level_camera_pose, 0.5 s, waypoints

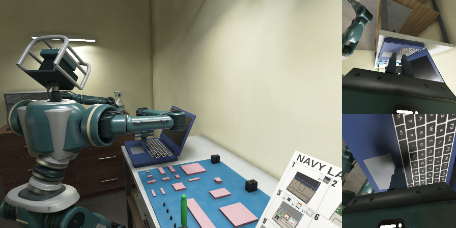R -163 450 1129, 0 100 1, 94 0 35, 0. L -330 369 1346, 56 69 -47, 78 -25 57, 15. Base. Camera 490, 0 21 98, 100 1 0
R459612532500600501594500535000 L418592586556569453578475557015 B500500500

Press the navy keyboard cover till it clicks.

R459617532500600501593500536000 L417592586
